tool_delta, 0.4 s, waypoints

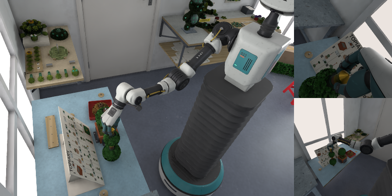R -80 891 623, -3 100 -4, -60 -5 -80, 21, tips 15 27 125, 24 61 126, 7 64 125, -10 40 66, -21 39 59. Base. Camera 1197, 8 71 70, 99 -11 0

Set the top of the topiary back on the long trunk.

R500500500500500500482t501520494i498488496m499492497r500500497l500500498 B500500500
